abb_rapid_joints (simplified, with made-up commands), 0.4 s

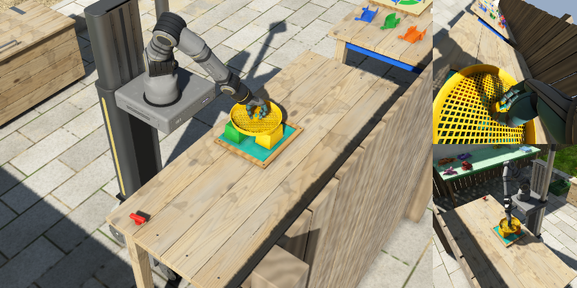R joints 37 32 55 137 -8 -4 -38, 373 179 97, -1 1 -100, 60 80 1, 19, tips 13 24 105, 18 57 105, 3 55 105. Torso joints 575. Base. Camera 1181 -1033 1335, -46 56 -69, 78 63 -2
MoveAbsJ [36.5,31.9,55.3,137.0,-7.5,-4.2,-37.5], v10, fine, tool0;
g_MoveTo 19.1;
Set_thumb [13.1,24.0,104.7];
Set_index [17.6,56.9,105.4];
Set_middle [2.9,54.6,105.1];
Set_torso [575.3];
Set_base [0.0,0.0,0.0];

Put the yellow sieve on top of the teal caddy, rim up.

MoveAbsJ [36.3,31.9,55.0,137.0,-7.5,-4.2,-37.6], v10, fine, tool0;
g_MoveTo 29.8;
Set_thumb [12.7,17.0,104.7];
Set_index [17.6,63.1,105.5];
Set_middle [2.9,62.0,104.9];
